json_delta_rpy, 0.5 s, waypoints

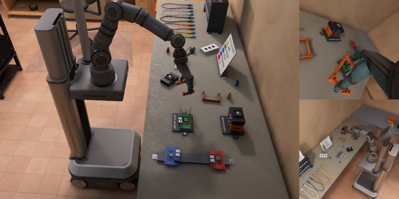R 494 -165 126, -1 1 -100, 40 -92 -1, 81, tips 13 -9 104, 18 84 105, 4 84 105. Base. Camera 372 -1155 1000, -4 71 -70, 100 6 1

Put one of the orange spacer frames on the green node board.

{"arm": {"position": {"x": 6.2, "y": -115.7, "z": -17.2}, "rotation": {"roll": -0.5, "pitch": 0.0, "yaw": -22.4}, "grip": 0.81, "thumb": {"thumb_x": -0.1, "thumb_y": 8.6, "thumb_z": 1.7}, "index": {"index_x": -0.1, "index_y": -4.6, "index_z": 0.8}, "middle": {"middle_x": 0.0, "middle_y": -3.9, "middle_z": 0.3}}, "base": {"forward": 0.0, "left": -0.1, "turn_left": 0.0}}
